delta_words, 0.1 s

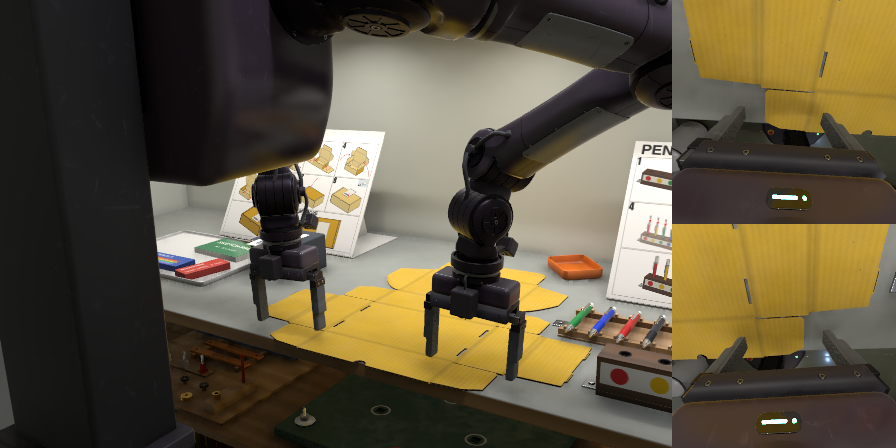R 169 433 903, -5 100 3, 82 6 -57, 110. L -95 434 1086, 5 100 -4, 82 -6 -57, 110. Base. Camera 1264, -1 25 97, 100 5 0

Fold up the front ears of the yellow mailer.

R down 17 near 1 tipaway 0 close 37 L right 1 down 17 tipaway 0 close 40 B500500500
